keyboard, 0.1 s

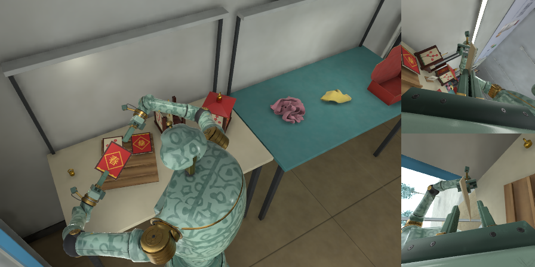R -322 1161 931, -45 39 -80, -35 75 56, 40. L -399 1227 781, 45 -38 81, 35 -76 -55, 3. Base. Camera 1445, 2 77 64, 100 -3 0

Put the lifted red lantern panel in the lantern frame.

R> a2 f3 s9 L> x3
